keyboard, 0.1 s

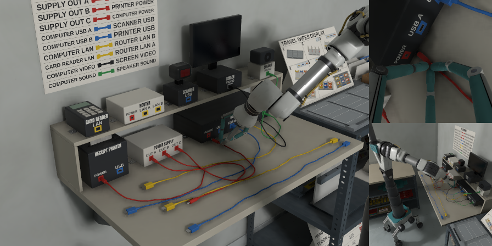R 135 744 1446, -40 79 46, 53 61 -59, 3, tips 0 -11 200, 6 3 200, -6 3 200. Base. Camera 1621, 0 42 91, 100 1 0

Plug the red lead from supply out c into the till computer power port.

> f3 w1 x1
